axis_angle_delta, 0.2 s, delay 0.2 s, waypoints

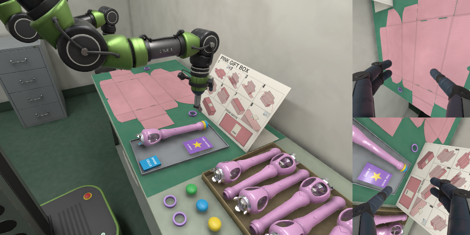R 650 -260 213, 46 26 -85, 74 41 53, 79, tips 0 -49 146, 12 47 147, -12 47 147. L 566 263 215, 52 -10 -85, -83 16 -53, 79, tips 0 48 146, 12 -48 147, -12 -48 147. Base. Camera 158 -779 628, 46 67 -58, 82 -57 0

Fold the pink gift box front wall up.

right position: 0.0 0.2 0.0; rotation: -0.32 0.35 0.88 0.1; gripper: 7.8; thumb: 0.0 0.0 0.0; index: 0.0 0.0 0.0; middle: 0.0 0.0 0.0
left position: 0.0 0.2 -0.1; rotation: -0.99 0.15 -0.01 0.2; gripper: 7.8; thumb: 0.0 0.0 0.0; index: 0.0 0.1 0.0; middle: 0.0 0.1 0.0
base: 0.5 5.7 -2.1
